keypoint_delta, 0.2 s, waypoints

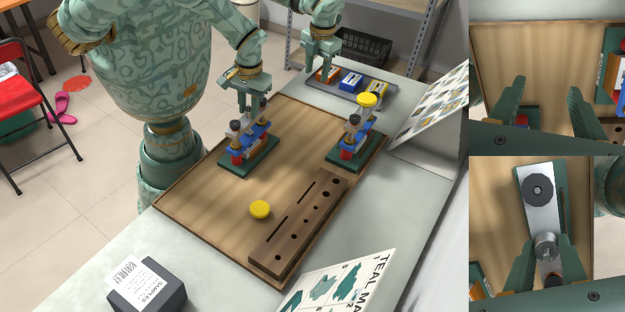R 16 647 816, 0 100 0, -84 -1 54, 27. L 219 632 965, 0 100 0, 62 0 -78, 50. Base. Camera 822, -3 71 70, 100 4 0

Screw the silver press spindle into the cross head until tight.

R501499500521501515478501485 L500500500 B500500500
